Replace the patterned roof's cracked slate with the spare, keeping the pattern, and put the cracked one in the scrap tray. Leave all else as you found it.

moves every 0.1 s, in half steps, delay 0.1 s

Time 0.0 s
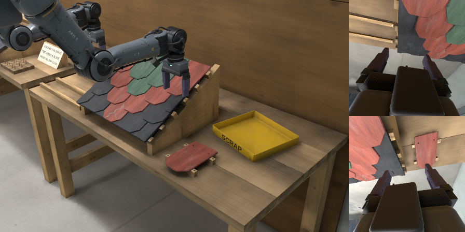C530 R493664587500600500570500428094e433607520 L402658672500600500570500428094e343610604

hold
B497504500
B489513500
B479525501
B471535502
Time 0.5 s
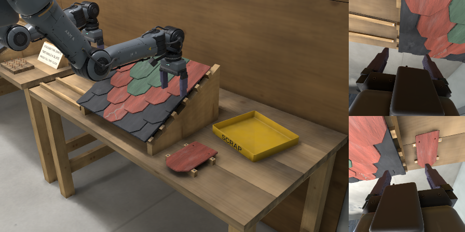C530 R489663587500600500570500428094e430607520 L398658673500600500570500428094e340610604

B467541502
B466541501
B470537501
B477528501
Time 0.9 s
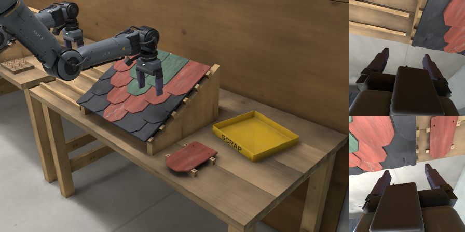C530 R468664591500600500570500429094e408607523 L377658675500600500570500429094e318610607

B487516500
hold
hold
hold
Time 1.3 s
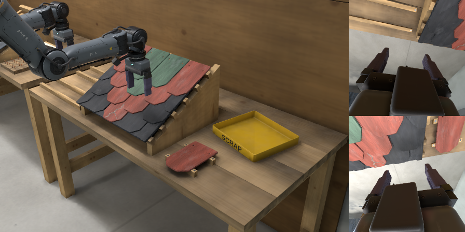C530 R457664592500600500570500429094e398607524 L365658676500600500570500429094e307610608

hold
hold
hold
hold
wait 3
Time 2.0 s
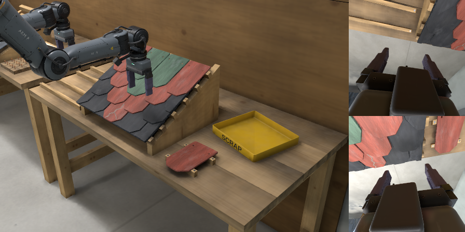C530 R458664592500600500570500429094e398607524 L367658676500600500570500429094e308610608

Re508500493
hold
Re513496497
hold
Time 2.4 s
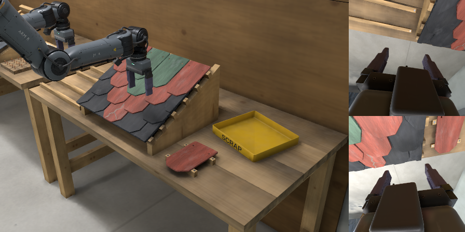C530 R458664592500600500570500429094e399607523 L367658676500600500570500429094e308610608

Re515490503
Re520488504
Re521488506
Re521486506
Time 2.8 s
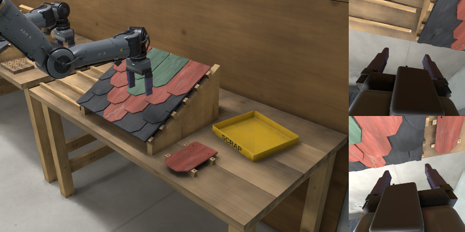C530 R458664592500600500570500429094e402605524 L367658676500600500570500429094e308610608

Re524482506
Re528480505
Re531480505
Re532478504
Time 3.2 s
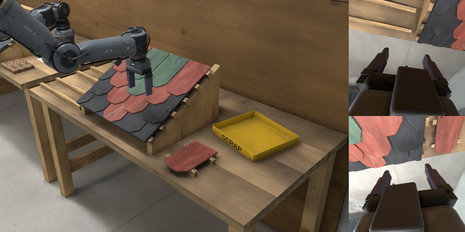C530 R458664592500600500570500429094e408602525 L366658676500600500570500429094e308610608

Re532474504
Re535472501
Re537470503
Re535470501
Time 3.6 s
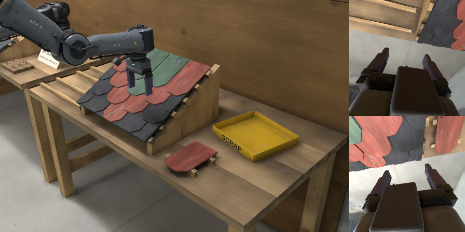C530 R458664592500600500570500429094e415596525 L366658676500600500570500429094e308610608

Re533470501
Re531470499
Re530470501
R496498501506502500460 L502498496
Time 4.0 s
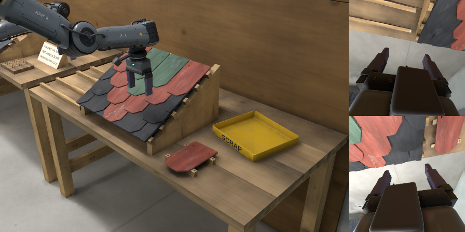C530 R458664591500600500570500429094e422590525 L366658676500600500570500429094e308610608

R487496503511506501460e501516470 L506492489502500499500
R474496504520512501460e491536453 L510488478505500496500
R468490506527516500500 L516484473506500495500
R464490505530516501460 L521480466505500493500
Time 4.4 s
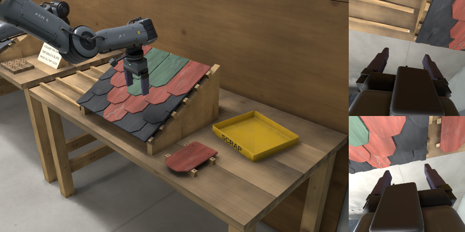C530 R455663592500599511565508425084e423592519 L368656673502600502570500429094e307611606

R463488506531518499460 L524474461505500493500
R464488507531518499460 L524472458508500493500
R463488506531518499500 L524474458508500493500
R466486506533518498500 L524474458506500492500
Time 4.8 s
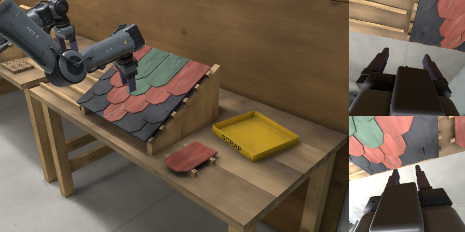C530 R446660594504594534555526421038e416604504 L374650664507599507570500429094e305614601

R464486507534518500500 L526472456506500492500
R464486505533518501500 L526472456508500493500
R464486505531518499500 L527472458508500493500
R466486506533518498500 L527472458506500492500
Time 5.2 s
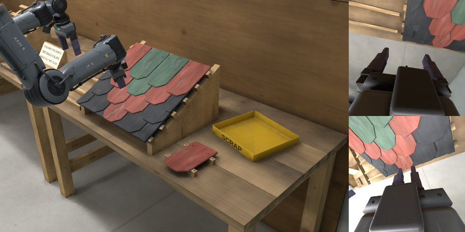C530 R439657595510583554544546422022e405612488 L379644655513598513570500429094e302615597

R466484506533518498500 L524472458506500492500
R466484503531518499500 L524472458506500492500
R464484505533518501500 L526472456508500493500
R466484503534518500500 L526472456508500493500
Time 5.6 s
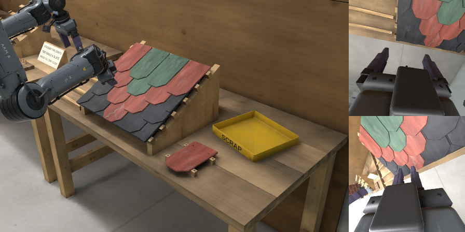C530 R431653596519568571534563430022e394615474 L385638645518597518571500429094e300616596

R467484502533518498500 L526470459506500492500
R467482502531518499500 L527470458506502492500
R467482502531518499500 L526472456506502492500
R467484502533518498500 L526472456506500492500
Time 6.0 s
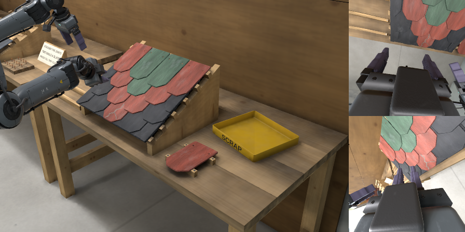C530 R424650596528552581526577442022e380617466 L390632637523595523570500429094e299616598

R466484500533520498500 L526472456508500493500
R466482500531520499500 L526470456508500493500
R466482500531518499500 L524472458506500492500
R467484499531518499500 L526470456506500492500
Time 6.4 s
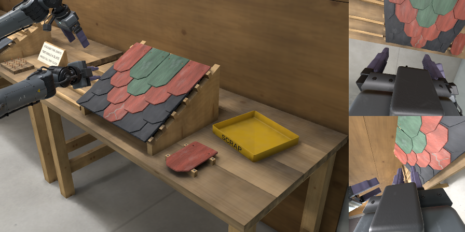C530 R417646596540531586519589459022e364617464 L396626627528592528570500429094e299614603

R467484499531518499500 L526472456506500492500
R467482499533518501500 L526472459506500492500
R466482498534518500500 L526470459508500493500
R465482496531518499500 L526472459508502493500
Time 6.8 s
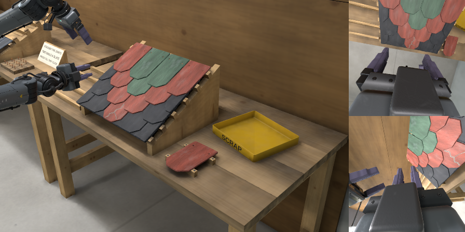C530 R408642596553508584514597482022e351616466 L402619617534588534571500429094e303611608

R465482496531518499500 L521476463505502493500
R466484495531518499500 L518480469503500495500
R469484495528518499500 L516482473505500496500
R475486498524514500500e472496529 L513484478505500496500
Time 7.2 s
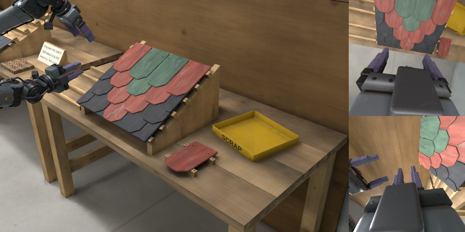C530 R401638594564488576514599503022e339614472 L407613609538585538570500429094e308608613

R480490499520510499500e487498522 L510488484502500496500
R489494496513508499500e492500515 L508492488500500497500
R494498500e497500505
Re501500502
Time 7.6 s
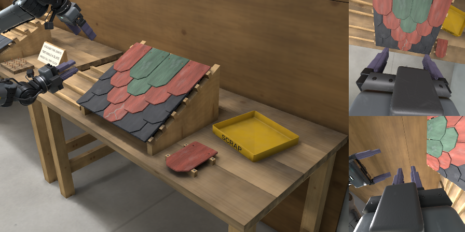C530 R397636594570480569514598515022e335614477 L409611606540583539570500429094e312606614

hold
hold
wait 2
R502500499
hold
